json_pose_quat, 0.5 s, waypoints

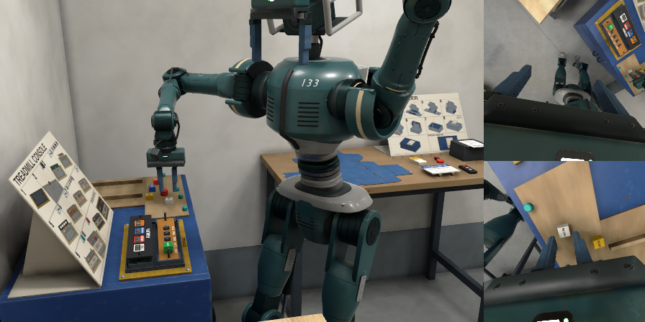R 295 -339 960, 0 0 -100, 73 -69 0, 29. L 379 172 1385, 0 0 -100, 0 -100 0, 110. Base. Camera 1129 798 1472, -68 -67 -30, -70 72 -2
{"right": {"position": [0.295, -0.339, 0.960], "rotation": [0.001, 0.918, 0.396, 0.002], "gripper": 0.029}, "left": {"position": [0.379, 0.172, 1.385], "rotation": [0.000, 1.000, 0.000, 0.000], "gripper": 0.110}, "base": [0.000, 0.000, 0.000]}

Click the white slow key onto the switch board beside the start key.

{"right": {"position": [0.296, -0.339, 0.924], "rotation": [0.000, 0.918, 0.396, -0.002], "gripper": 0.032}}
